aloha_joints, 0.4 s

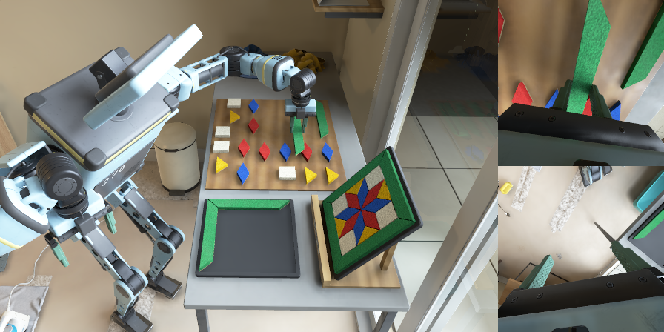R joints 149 72 -77 129 -57 112 -103, 332 -317 251, 0 0 -100, 20 98 0, 110. L joints 101 83 -65 94 88 -94 -50, 448 554 59, 0 0 -100, 87 50 0, 34. Torso joints 329. Base. Camera 927 -615 988, -38 64 -67, 86 51 0
[1.764, 1.457, -1.142, 1.647, 1.533, -1.637, -0.866, 0.31, 2.598, 1.252, -1.349, 2.255, -1.003, 1.963, -1.805, 1.00, 0.329, 0.000, 0.000, 0.000]

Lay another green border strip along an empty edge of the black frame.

[1.808, 1.318, -1.173, 1.797, 1.518, -1.676, -0.405, 0.25, 2.594, 1.254, -1.351, 2.258, -1.007, 1.959, -1.806, 1.00, 0.331, 0.000, 0.000, 0.000]
